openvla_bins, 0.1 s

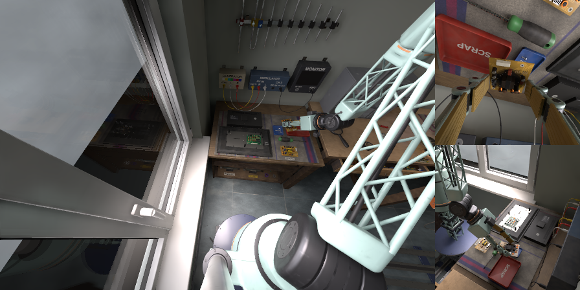R 511 -152 1007, -15 -11 98, -98 16 -13, 79. Camera 882, 0 -54 -84

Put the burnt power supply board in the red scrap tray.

144 128 134 129 136 138 99
